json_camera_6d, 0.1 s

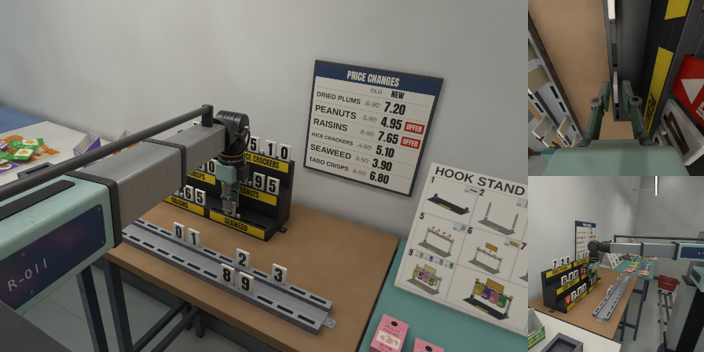R -91 77 1011, -5 88 46, 49 -38 78, 20. Base. Camera 612, 5 -88 -46
{"arm": {"position": [-0.091, 0.077, 1.011], "rotation": [-0.868, -0.269, 0.417, 0.494, -0.381, 0.782], "gripper": 0.020}, "base": [0.000, 0.000, 0.000]}

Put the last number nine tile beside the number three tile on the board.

{"arm": {"position": [-0.088, 0.059, 1.000], "rotation": [-0.867, -0.271, 0.418, 0.495, -0.380, 0.781], "gripper": 0.020}, "base": [0.000, 0.000, 0.000]}
